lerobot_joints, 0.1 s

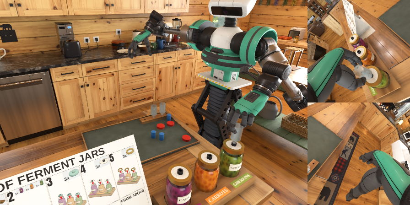R joints 93 64 -72 121 -110 89 -122, 432 -214 1272, 0 -1 -100, 100 -7 0, 96, tips 15 -12 123, 21 106 124, 4 106 125, -13 107 122, -28 104 102. L joints 2 52 24 111 57 -88 1, 410 448 1158, 0 0 -100, -100 3 0, 32, tips 15 -23 124, 24 -69 125, 6 -69 125, -10 -43 56, -22 -42 51. Torso joints 420. Base. Camera 967 781 1547, -47 -75 -46, -85 53 1
{"right_j1.pos": 92.8, "right_j2.pos": 64.4, "right_j3.pos": -72.4, "right_j4.pos": 121.2, "right_j5.pos": -110.0, "right_j6.pos": 88.6, "right_j7.pos": -121.6, "right_grip.pos": 100, "right_thumb_x.pos": 15.0, "right_thumb_y.pos": -12.1, "right_thumb_z.pos": 123.1, "right_index_x.pos": 21.1, "right_index_y.pos": 105.7, "right_index_z.pos": 124.2, "right_middle_x.pos": 4.0, "right_middle_y.pos": 106.3, "right_middle_z.pos": 125.3, "right_ring_x.pos": -12.5, "right_ring_y.pos": 106.7, "right_ring_z.pos": 121.6, "right_little_x.pos": -28.1, "right_little_y.pos": 104.4, "right_little_z.pos": 102.2, "left_j1.pos": 2.4, "left_j2.pos": 51.9, "left_j3.pos": 24.2, "left_j4.pos": 111.3, "left_j5.pos": 56.9, "left_j6.pos": -87.7, "left_j7.pos": 1.3, "left_grip.pos": 33, "left_thumb_x.pos": 14.8, "left_thumb_y.pos": -22.7, "left_thumb_z.pos": 124.4, "left_index_x.pos": 23.9, "left_index_y.pos": -69.1, "left_index_z.pos": 125.0, "left_middle_x.pos": 6.1, "left_middle_y.pos": -69.2, "left_middle_z.pos": 125.2, "left_ring_x.pos": -10.1, "left_ring_y.pos": -42.6, "left_ring_z.pos": 55.8, "left_little_x.pos": -21.9, "left_little_y.pos": -41.7, "left_little_z.pos": 51.0, "t1.pos": 419.8, "forward.pos": 0.0, "left.pos": 0.0, "turn_left.pos": 0.0}

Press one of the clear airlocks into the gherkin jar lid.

{"right_j1.pos": 92.8, "right_j2.pos": 64.4, "right_j3.pos": -72.4, "right_j4.pos": 121.1, "right_j5.pos": -110.1, "right_j6.pos": 88.5, "right_j7.pos": -121.6, "right_grip.pos": 100, "right_thumb_x.pos": 14.9, "right_thumb_y.pos": -12.0, "right_thumb_z.pos": 123.1, "right_index_x.pos": 21.1, "right_index_y.pos": 105.6, "right_index_z.pos": 124.3, "right_middle_x.pos": 3.9, "right_middle_y.pos": 106.3, "right_middle_z.pos": 125.3, "right_ring_x.pos": -12.6, "right_ring_y.pos": 106.7, "right_ring_z.pos": 121.6, "right_little_x.pos": -28.2, "right_little_y.pos": 104.3, "right_little_z.pos": 102.2, "left_j1.pos": 2.7, "left_j2.pos": 52.1, "left_j3.pos": 24.0, "left_j4.pos": 111.2, "left_j5.pos": 57.0, "left_j6.pos": -87.8, "left_j7.pos": 1.5, "left_grip.pos": 35, "left_thumb_x.pos": 14.8, "left_thumb_y.pos": -21.8, "left_thumb_z.pos": 124.4, "left_index_x.pos": 23.9, "left_index_y.pos": -71.5, "left_index_z.pos": 125.0, "left_middle_x.pos": 6.1, "left_middle_y.pos": -71.6, "left_middle_z.pos": 125.2, "left_ring_x.pos": -10.6, "left_ring_y.pos": -42.1, "left_ring_z.pos": 56.3, "left_little_x.pos": -21.3, "left_little_y.pos": -41.0, "left_little_z.pos": 51.4, "t1.pos": 419.8, "forward.pos": 0.0, "left.pos": 0.1, "turn_left.pos": 0.0}
